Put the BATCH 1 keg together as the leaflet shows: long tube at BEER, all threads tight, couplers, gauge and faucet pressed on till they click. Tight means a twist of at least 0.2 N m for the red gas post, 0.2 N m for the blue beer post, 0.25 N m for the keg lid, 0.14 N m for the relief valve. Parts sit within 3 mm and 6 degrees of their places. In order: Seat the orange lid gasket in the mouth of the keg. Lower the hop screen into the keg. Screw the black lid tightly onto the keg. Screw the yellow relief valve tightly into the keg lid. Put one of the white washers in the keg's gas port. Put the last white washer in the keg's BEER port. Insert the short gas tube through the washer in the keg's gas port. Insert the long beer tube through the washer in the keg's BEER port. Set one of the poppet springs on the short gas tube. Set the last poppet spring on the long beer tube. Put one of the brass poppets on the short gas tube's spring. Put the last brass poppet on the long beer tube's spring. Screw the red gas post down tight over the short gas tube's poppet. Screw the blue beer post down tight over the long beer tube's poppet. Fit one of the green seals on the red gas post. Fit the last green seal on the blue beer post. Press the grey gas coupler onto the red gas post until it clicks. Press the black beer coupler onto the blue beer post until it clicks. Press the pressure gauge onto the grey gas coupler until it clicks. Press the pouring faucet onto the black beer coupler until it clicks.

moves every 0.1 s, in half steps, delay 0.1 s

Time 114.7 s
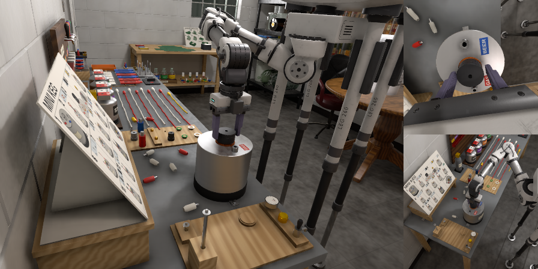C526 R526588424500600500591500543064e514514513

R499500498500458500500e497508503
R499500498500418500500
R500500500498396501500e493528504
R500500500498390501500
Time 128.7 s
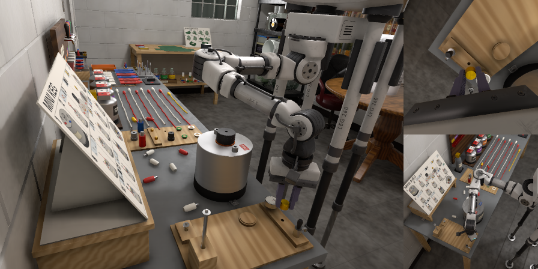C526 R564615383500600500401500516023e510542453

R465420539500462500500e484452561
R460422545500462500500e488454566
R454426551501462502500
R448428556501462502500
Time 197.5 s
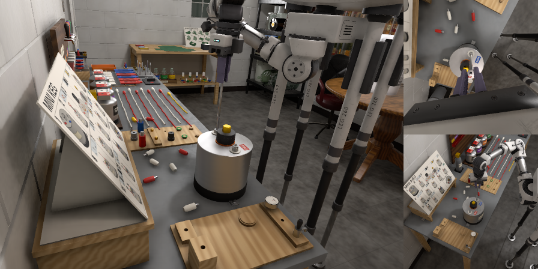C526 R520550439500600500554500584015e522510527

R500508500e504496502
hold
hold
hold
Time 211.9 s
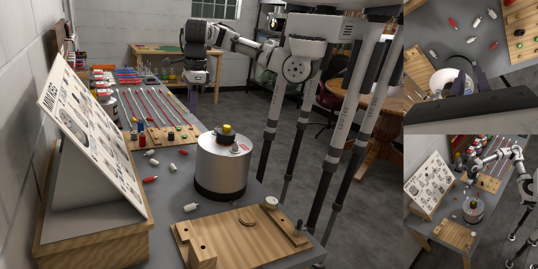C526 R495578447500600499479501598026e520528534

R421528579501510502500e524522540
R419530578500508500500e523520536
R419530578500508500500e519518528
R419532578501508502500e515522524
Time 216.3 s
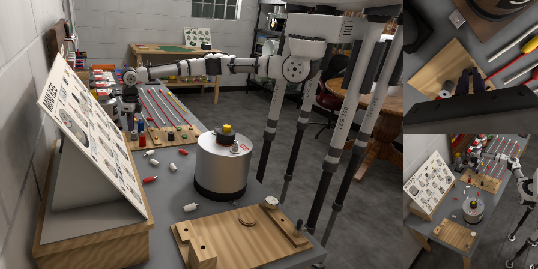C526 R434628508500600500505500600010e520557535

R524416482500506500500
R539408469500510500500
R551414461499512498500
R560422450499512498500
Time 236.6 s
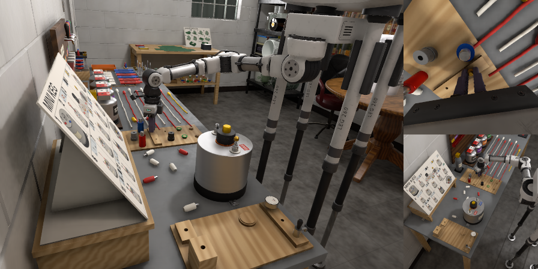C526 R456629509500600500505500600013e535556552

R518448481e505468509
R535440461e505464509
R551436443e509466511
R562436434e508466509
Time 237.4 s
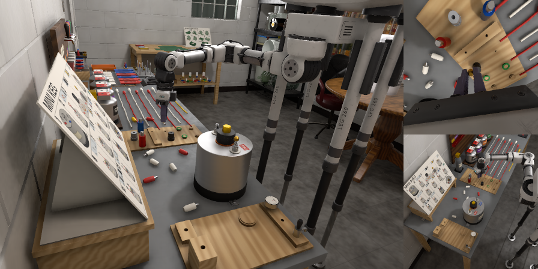C526 R474605489500600500505500600013e537544555

R569448424e485468486
R571448423e480468480
R571450423e476472476
R569452421e472472471
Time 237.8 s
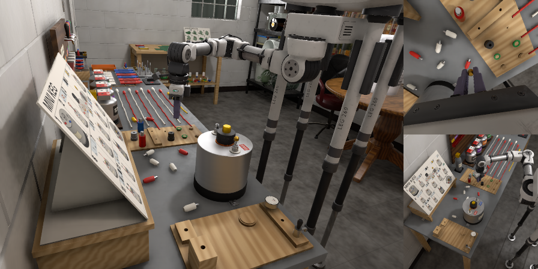C526 R486596475500600500505500600013e534539552

R569454421e468474467
R572456422e466470461
R572458422e462468451
R571460420e460470445
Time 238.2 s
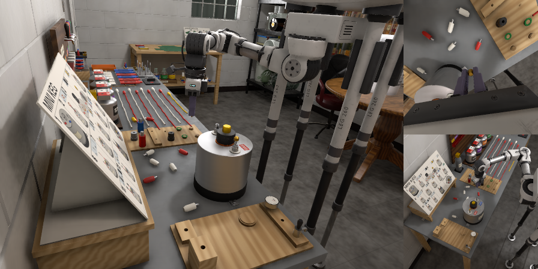C526 R503585457499600500505500600013e526531543

R569466421e459472438
R566476427e462472435
R549492444e471482448
R531506465
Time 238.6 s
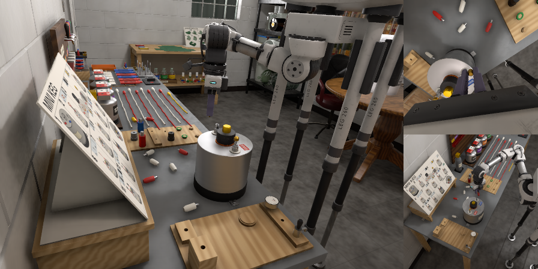C526 R515579443499600500505500600013e520526533

R514508485
R505504496
hold
hold
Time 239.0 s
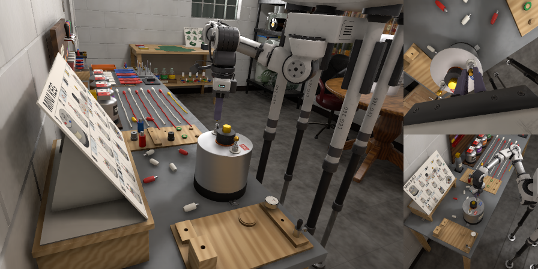C526 R519579438500600500505500600013e517525529

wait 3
R503506500
R506510500
R506510500
R503508500
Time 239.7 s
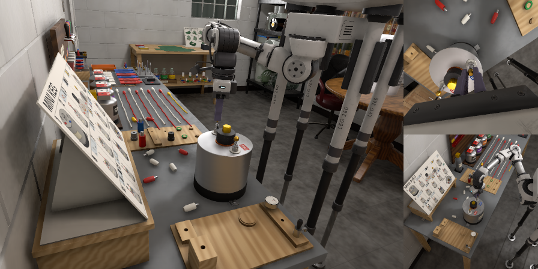C526 R520581438500600500505500600013e517526529

R500508500
R500508500
hold
hold
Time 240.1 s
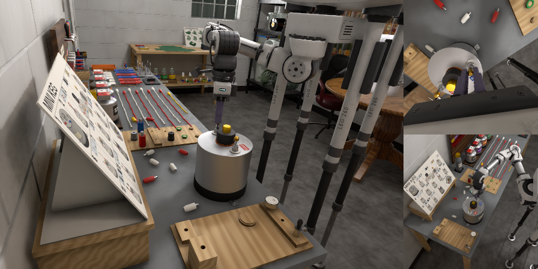C526 R520582438500600500505500600013e517527529

hold
R499504498
R499508498
hold
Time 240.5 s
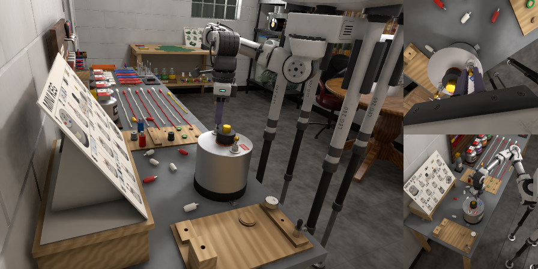C526 R520583438500600500505500600013e517527529

hold
R501500502
hold
R500500500500500500510
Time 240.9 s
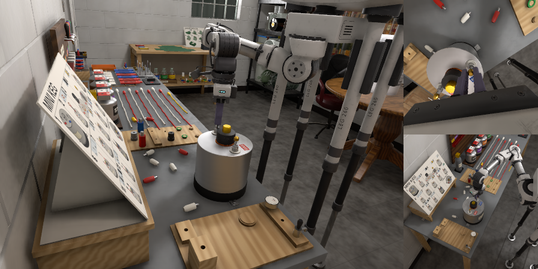C526 R520583438500600500505500600013e517527529

hold
hold
hold
hold
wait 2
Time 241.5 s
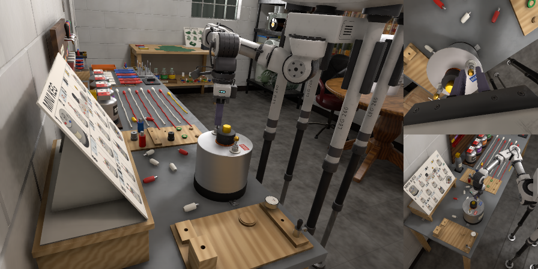C526 R520583438500600500505500600023e517527529

hold
R500484500
R497468503502498499500
R488466508500488500500
R478478514500476500500
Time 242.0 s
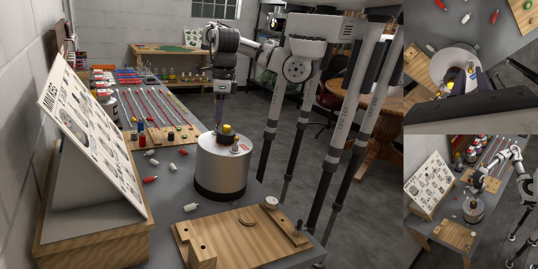C526 R519579439500600500502500600023e518526529

R465490520500468500500e510508521
R456500525500464500521
R447508533500462500500
R439514537500460500500
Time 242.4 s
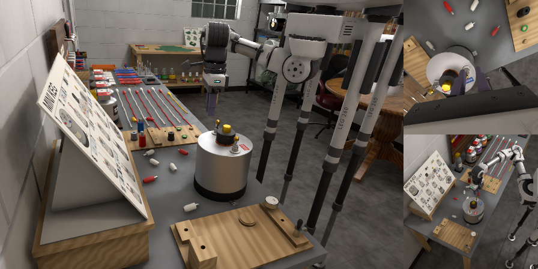C526 R511578444500600500477500597023e520529534

R430522542501460502500
R425528544501460502500e514526525
R419532547501460502500e515524527
R416536549500460500500e513524521
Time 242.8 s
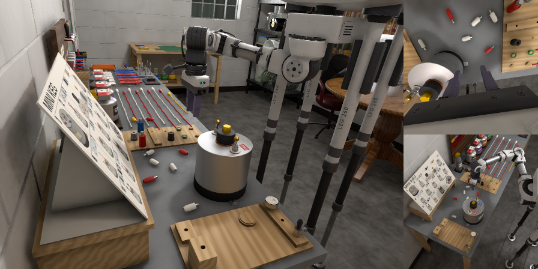C526 R498583452500600500454500589044e522534538

R414540551500460500500
R414544551500460503500
R414546551500460503500
R417546551501460502500e500526503
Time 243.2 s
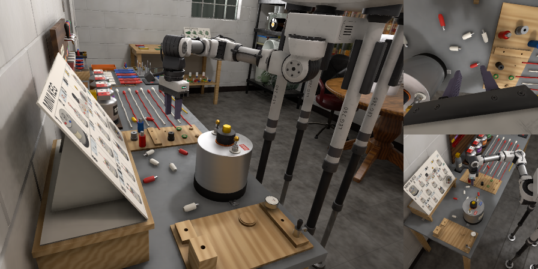C526 R478593464501600500428501570044e524542542

R420546548501460502500e499516498
R425548544501460502500
R431546539500460503500
R438544535500460503500
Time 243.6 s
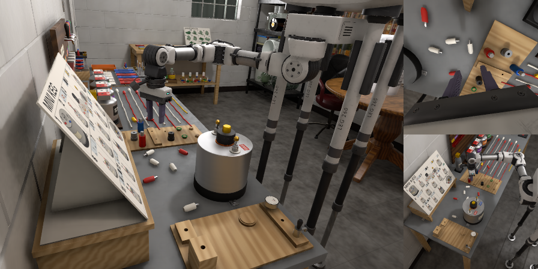C526 R463602473501600500412501547044e523547541

R447540530500460503500
R457538524501462502500e495512491
R470534518501474502500e496510493
R481530511500486500500e498510494
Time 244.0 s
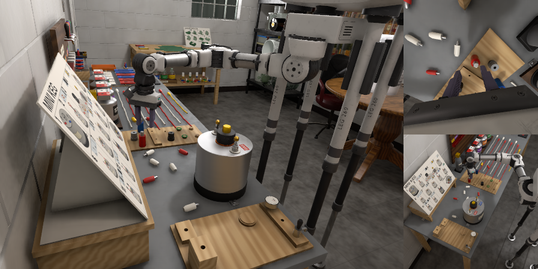C526 R454610479500600500403500524044e522550539

R491520505
hold
hold
hold
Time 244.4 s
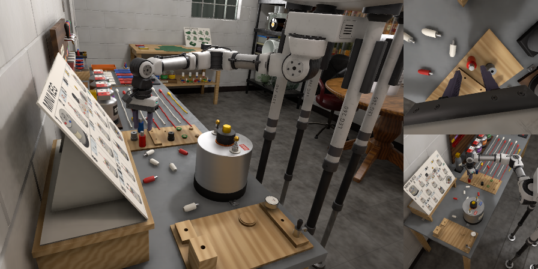C526 R453613479501600500402501522044e522551538

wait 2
R496516498
R493532495
R496542495
R499542498500500500495
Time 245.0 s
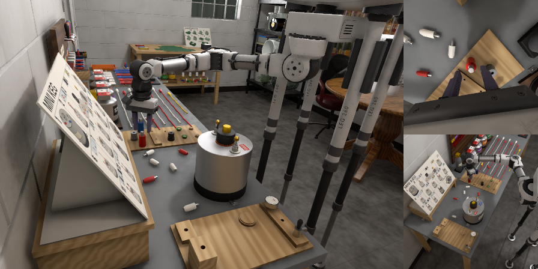C526 R452616479500600500402500522044e521553537

R500534500
R500524500500500500495
R500510500501500502495
R500504500501500502494
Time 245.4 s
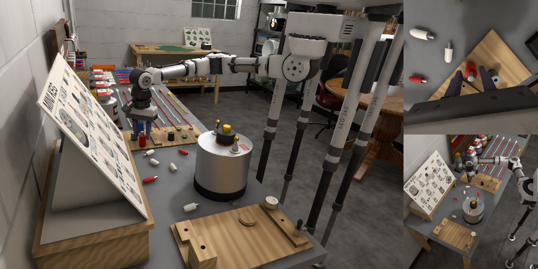C526 R452623479501600500402501522036e521557536

hold
R500500500500500500495
hold
R500500500499500498495
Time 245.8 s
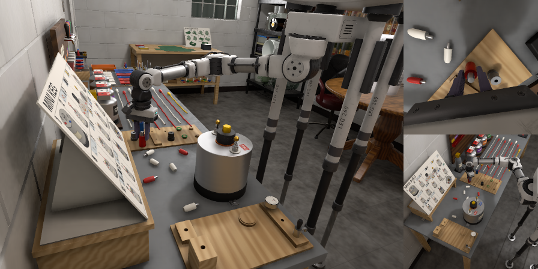C526 R452624479500600501402500522028e521557536

hold
R500500500500500500500
R500500500500500500495
R500500500500500500495
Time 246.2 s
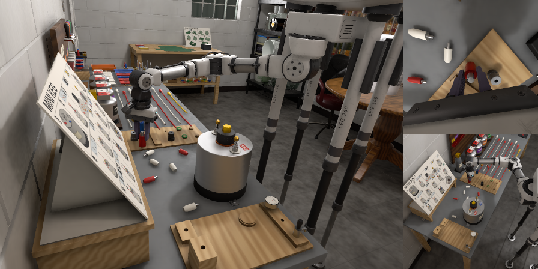C526 R452624479500600500402500522026e521557536

R500500500500500500504
hold
R500496500
R503482497e497482503
R508466493498498501500
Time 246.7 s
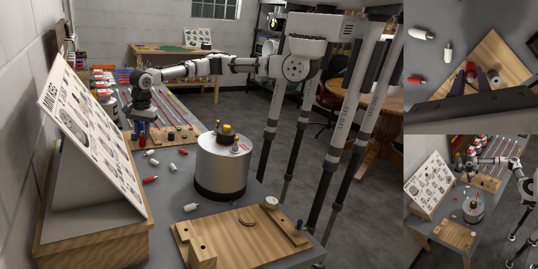C526 R452622479500600500402500522026e521556537

R517454486500484500500
R526448478500472500500
R538444467500464500500
R548442461500462500500
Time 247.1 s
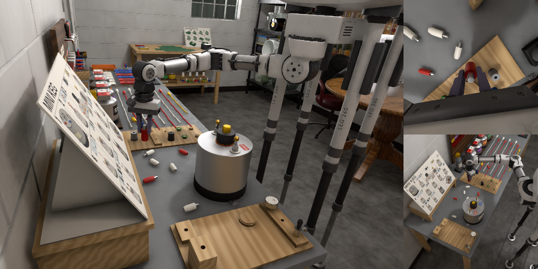C526 R456614475500600500400500509026e521552538

R557438453500460500500e501464504
R563436448502460499500
R567434442502462499500
R571436438500464500500
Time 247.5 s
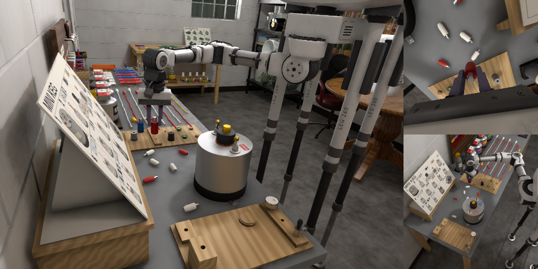C526 R467600465500600500402500481026e522545539

R574438439500464500500e491470487
R575440437500464500500e487466479
R576442435500466497500e482468470
R576444435500466497500e480474465
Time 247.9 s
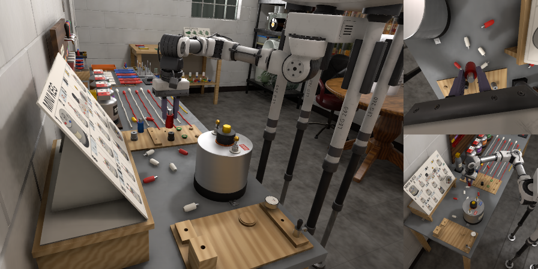C526 R482588452499600500410499457026e520539536

R576446435500466500500e480470462
R578448435500466500500e479472457
R578450435500466500500e478470450
R579454432499464498500e477472443
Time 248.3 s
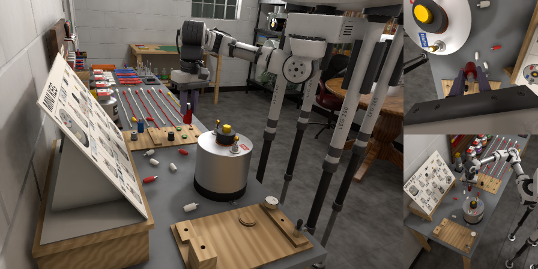C526 R500575437499600500425499434026e514531525

R577458433500462497500e477472440
R578462435502462499500
R574468439500462500500
R568476441500462500500e483482435
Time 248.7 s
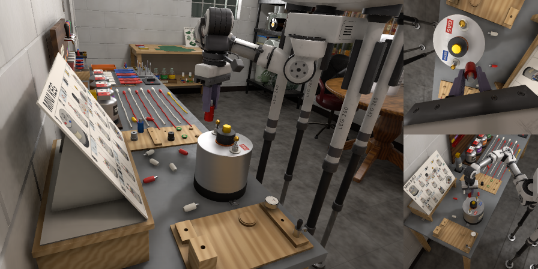C526 R514568425499600500443500418026e511527515

R559486449499462498500e494464447
R553494454500462500500e498460452
R545506464500464500500e496480459
R535516470499468498500
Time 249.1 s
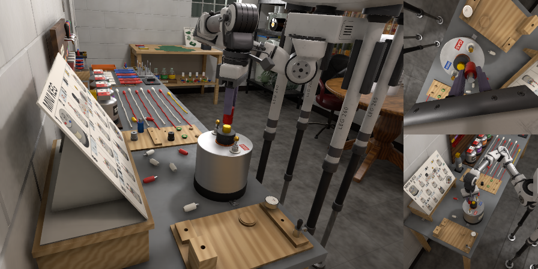C526 R526565415499600500467500406026e509521503

R523526480499480498500
R514530488
R506522495
hold
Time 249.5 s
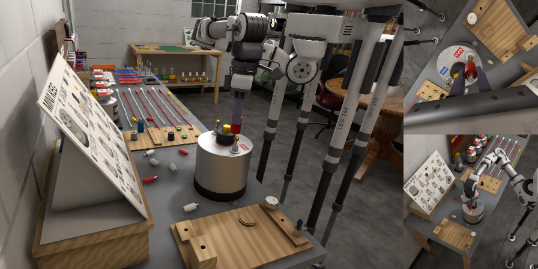C526 R531571411500600500478500402026e507524498

hold
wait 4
R504504499
R509508498
R509516498
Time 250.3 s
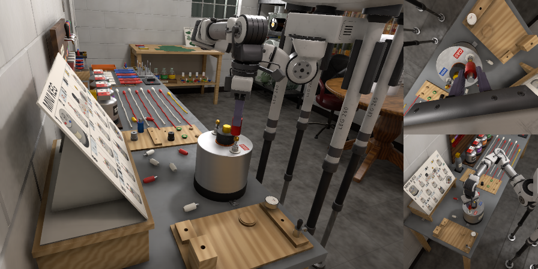C526 R531572411500600500478500402026e507524497

R504522499
R500528500
R500532500e498510501
R500530500
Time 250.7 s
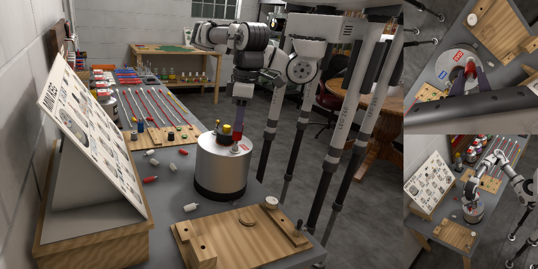C526 R532576410500600500478500402026e506526497

R500524500
R500514500
R500508500
R500506500
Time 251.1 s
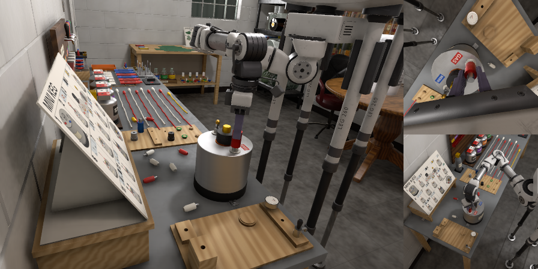C526 R532581410500600500478500402026e506528497

R500506500
R500504500
hold
hold
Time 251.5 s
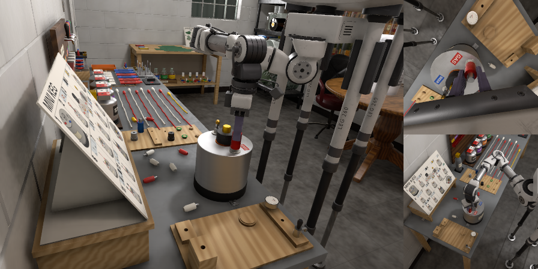C526 R532582410500600500478500402026e506528497

hold
R500504500
R500508500
hold
R500504500500506500500
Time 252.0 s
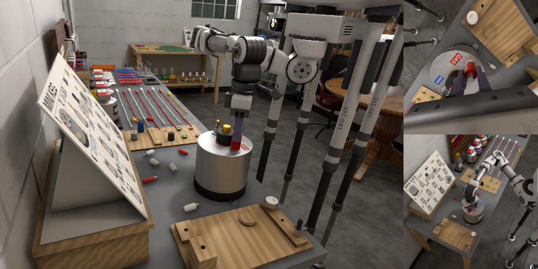C526 R532582410500600500478500402026e506529497

R500504500500544500500e503486503
R500504500500584500500
R500504500500606500500e506474500
R501504502502610499500
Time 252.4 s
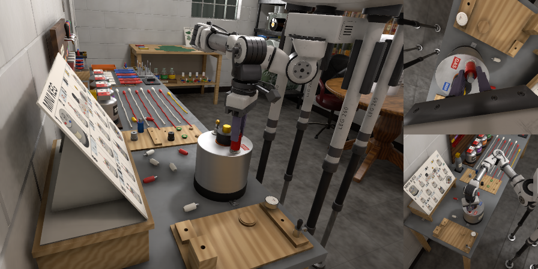C526 R532582410500600500443500417026e506526497

R501504502500612497500e507472502
R501504502500612497500
R501504502502612499500e508468501
R501504502502612499500
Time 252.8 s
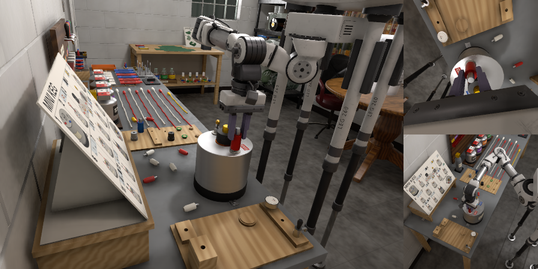C526 R532582410500600500402500481026e508521498

R501504502502612499500e510468499
R501504502500610497500e504488502
R501504502500610497500e500500503
R501504502500612497500
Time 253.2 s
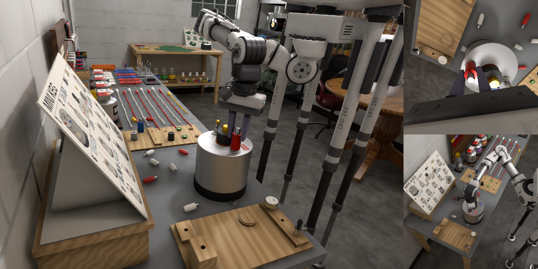C526 R532582410500600500422500563026e509516498

R503504500500612497500e497510500
R503504500499612498500
R503502500499612498500
R503502500500612497500e497510500
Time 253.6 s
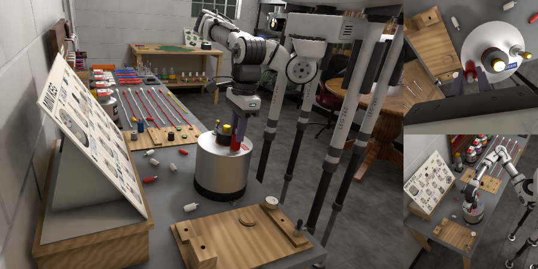C526 R532582410500600500479500598026e509516498

R503502500500612497500
R503502500499612498500
R503502500500612500500
R503502500500604500500
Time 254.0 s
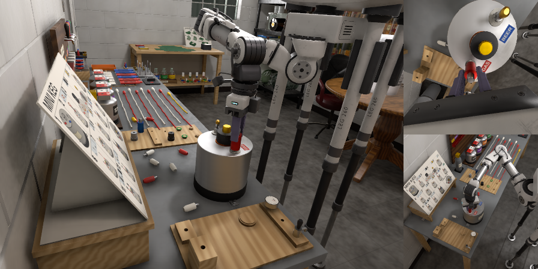C526 R532583410500600500554500584026e510515498

R503502500499568498500
hold
hold
hold
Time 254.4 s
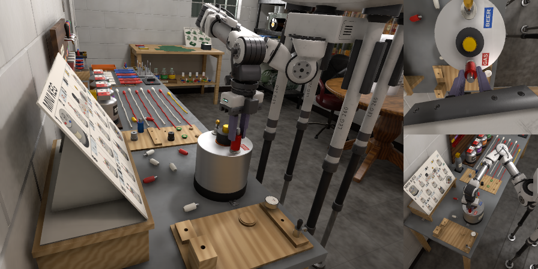C526 R532583410500600500583500556026e511511498

R503502500500500500510
R503502500500500500507
hold
hold
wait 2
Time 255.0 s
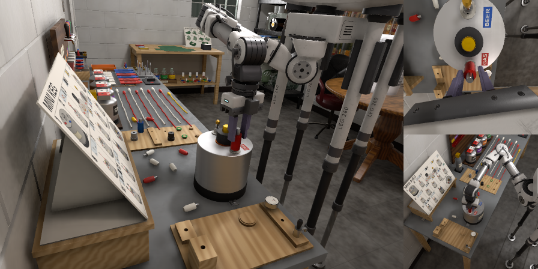C526 R532583410500600500583500556033e511511498

R500500500500476500500e500502500
R499500498500436500500
R499500498500404500500
R500500500500392500500e487534500
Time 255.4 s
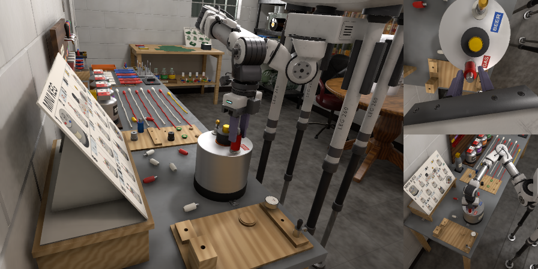C526 R532583410500600500564500577033e511513498

R500500500500390500500
R500500500500390500500e492528499
R500500500500390500500
R498500501500390503500
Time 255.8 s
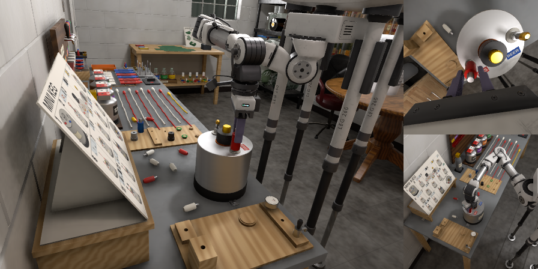C526 R532583410501600500482500598033e508521498

R500500500500392503500e492530499
R500500500500392500500
R499500498500390500500e495524497
R500500500500390500500
